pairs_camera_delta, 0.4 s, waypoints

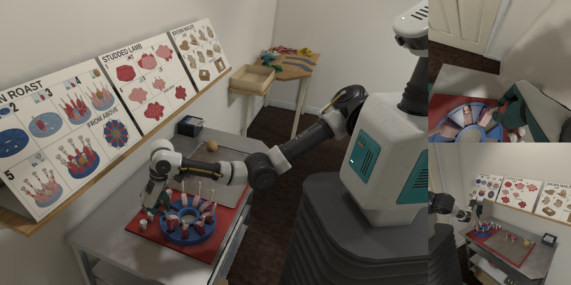R -170 235 966, 28 67 68, -70 63 -33, 0, tips 16 35 125, 16 55 126, 6 44 67, -10 41 60, -22 41 54. Base. Camera 884, 3 -84 -54

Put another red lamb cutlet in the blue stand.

position x=-3 y=+18 z=+16 rotation rx=+0.2 ry=-0.1 rz=-0.4 thumb thumb_x=+0 thumb_y=+7 thumb_z=-1 index index_x=+1 index_y=-5 index_z=-1 middle middle_x=+0 middle_y=+0 middle_z=+0 ring ring_x=+0 ring_y=+0 ring_z=-1 little little_x=+0 little_y=+0 little_z=+0 | base forward=+0 left=+0 turn_left=+0.0
